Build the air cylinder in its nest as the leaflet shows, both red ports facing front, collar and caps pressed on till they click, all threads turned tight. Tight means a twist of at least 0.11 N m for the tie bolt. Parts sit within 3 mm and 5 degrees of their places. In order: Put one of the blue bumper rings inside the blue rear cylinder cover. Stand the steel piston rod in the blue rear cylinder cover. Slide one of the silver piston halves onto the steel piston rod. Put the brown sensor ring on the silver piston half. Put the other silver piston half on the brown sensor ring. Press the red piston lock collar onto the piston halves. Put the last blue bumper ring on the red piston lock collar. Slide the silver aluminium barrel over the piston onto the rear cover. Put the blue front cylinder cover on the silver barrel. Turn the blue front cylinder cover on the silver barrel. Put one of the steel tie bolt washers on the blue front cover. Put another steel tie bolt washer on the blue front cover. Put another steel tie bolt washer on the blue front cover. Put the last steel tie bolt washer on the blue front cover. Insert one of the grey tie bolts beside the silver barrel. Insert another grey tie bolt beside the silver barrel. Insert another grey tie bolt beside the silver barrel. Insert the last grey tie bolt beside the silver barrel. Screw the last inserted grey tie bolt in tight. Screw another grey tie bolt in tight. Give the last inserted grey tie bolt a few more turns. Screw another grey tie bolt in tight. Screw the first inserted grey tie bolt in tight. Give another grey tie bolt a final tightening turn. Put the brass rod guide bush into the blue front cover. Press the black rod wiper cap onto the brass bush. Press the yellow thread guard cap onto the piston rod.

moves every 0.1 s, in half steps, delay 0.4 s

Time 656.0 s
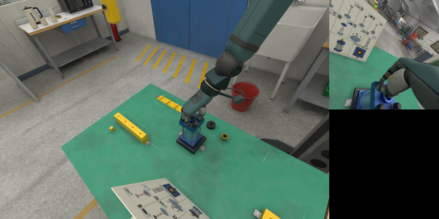C546 R517619339500600500404500472002t516534625i516558626m507544571e591493364

Rt488506500i511495500
R500500500t493507500i507493500
Rt502510499i500490498
Rt509514498i494485496
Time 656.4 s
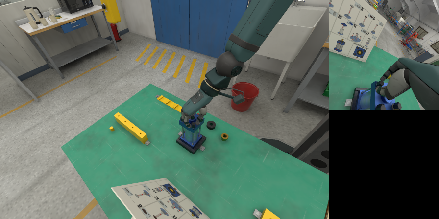C546 R517619339500600500404500472009t514529624i517562626m507544571e591493364

Rt512515497i493484494
Rt513509498i495489496
hold
Rt512510497i495489495
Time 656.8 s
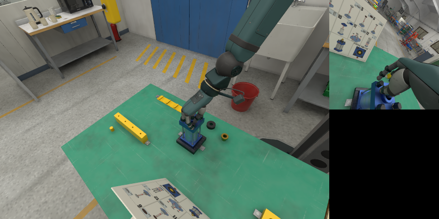C546 R517619339500600500404500472000t504536624i527555626m507544571e591493364

Rt512512496i495488494
Rt512513495
Rt511515494i497486493
hold
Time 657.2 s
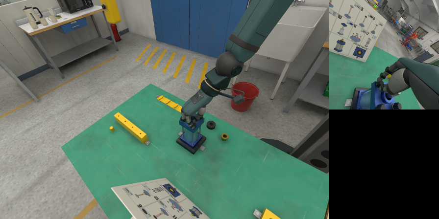C546 R517619339500600500404500472000t508537624i524553626m507544571e591493364

Rt509517493
Ri501484494
Rt503498500i499502500
Rt502495500i499505500
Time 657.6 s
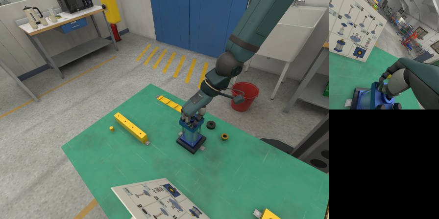C546 R517619339500600500404500472000t511535624i519557626m507544571e591493364

Rt500495500
Rt496497500i504503500
Rt490501500i508499500
Rt488505500i511496500
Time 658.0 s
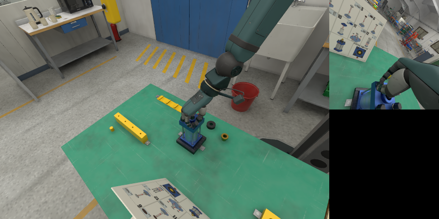C546 R517619339500600500404500472002t515534624i516558626m507544571e591493364

Rt491507500i509494500
Rt498509499i503492499
Rt507512498i496487496
Rt512515497i493484495
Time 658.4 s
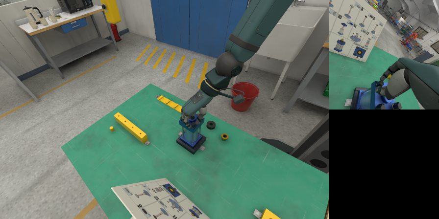C546 R517619339500600500404500472009t512530624i519562626m507544571e591493364

Rt513509498i494489496
hold
Rt512510497
Rt512512496
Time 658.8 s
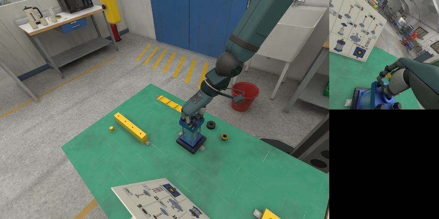C546 R517619339500600500404500472000t505538624i526554625m507544571e591493364

Rt511514495i497487494
Rt511515494
Ri497485493
Rt510516494
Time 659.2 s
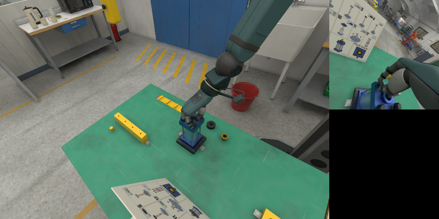C546 R517619339500600500404500472000t509536625i522555626m507544571e591493364

hold
Rt504499500i498501500
Rt503496500i499504500
Rt502495500i499505500
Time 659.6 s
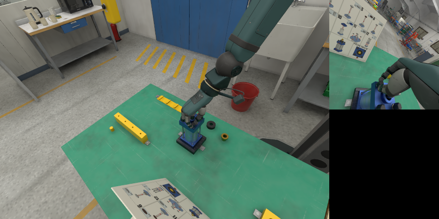C546 R517619339500600500404500472000t511535624i519557626m507544571e591493364

Rt498496500i502503500
Rt493499500i507501500
Rt488504500i510497500
Rt488506500i510494500
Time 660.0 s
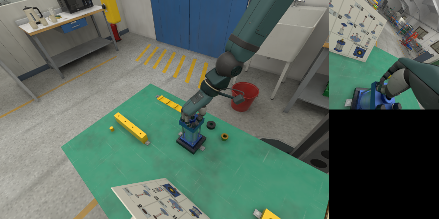C546 R517619339500600500404500472004t515533624i516559626m507544571e591493364

Rt494508499i505493499
Rt504511499i499489498
Rt511515497i494485495
Rt512515496i493485494
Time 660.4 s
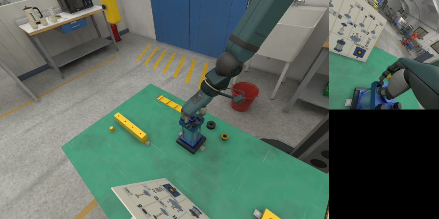C546 R517619339500600500404500472008t509530624i522561626m507544571e591493364

Rt513509498i495490496
hold
Rt513511497i497489495
Rt513512495i496488494
